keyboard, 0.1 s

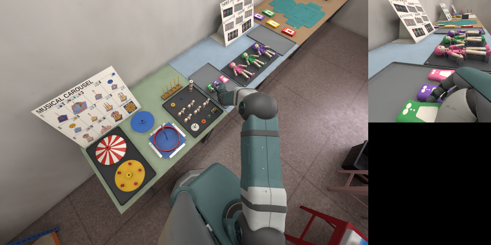R 206 764 610, -49 72 50, 73 2 69, 27, tips 16 18 124, 16 77 125, 7 44 67. Base. Head 53 66. Camera 1601, 0 91 41, 100 0 0

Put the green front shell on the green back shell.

> a7 r15 w9 q1 x14 middle 0 0 -1
